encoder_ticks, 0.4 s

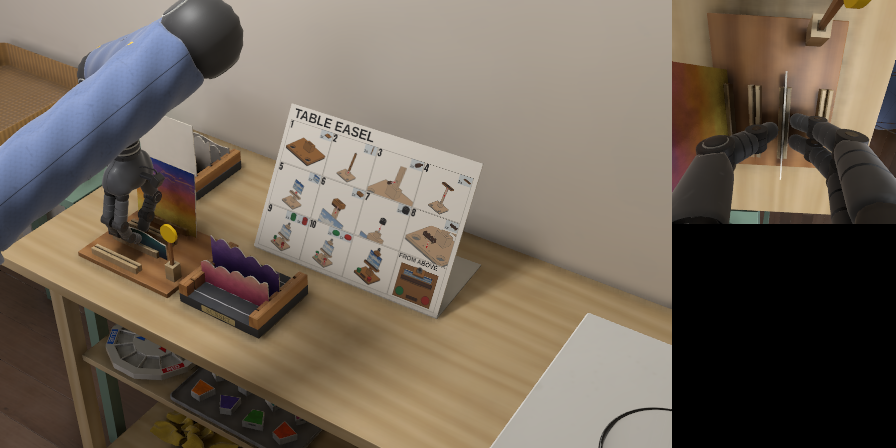R joints -56 141 41 111 -56 14 -3, 731 -305 62, 1 0 -100, -93 38 -1, 14, tips 0 -19 176, 15 17 178, -15 17 178. Torso joints 605. Base. Camera -790 -1045 1269, 79 17 -59, 21 -98 0
1408,3649,2509,3307,1406,2209,2012,14,0,-19,176,15,17,178,-15,17,178,605,0,0,2048

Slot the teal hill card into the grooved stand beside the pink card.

1401,3650,2507,3307,1413,2200,2013,14,0,-19,176,15,17,178,-15,16,178,605,0,0,2048
